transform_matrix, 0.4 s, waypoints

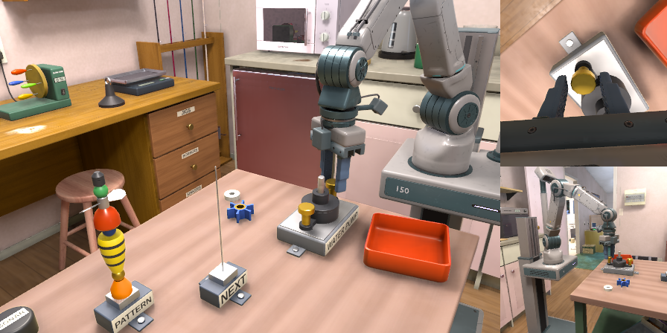R 510 -138 1040, 1 -1 -100, 55 84 0, 38. Base. Camera 1187 113 1395, -76 -50 -41, -54 84 -3
matrix: -0.838 0.545 0.013 0.510 0.545 0.838 -0.007 -0.138 -0.015 0.001 -1.000 1.040; gripper: 0.038
base: 0.000 0.000 0.000

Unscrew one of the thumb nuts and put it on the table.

matrix: -0.795 0.606 0.013 0.510 0.606 0.796 -0.009 -0.138 -0.016 0.001 -1.000 1.039
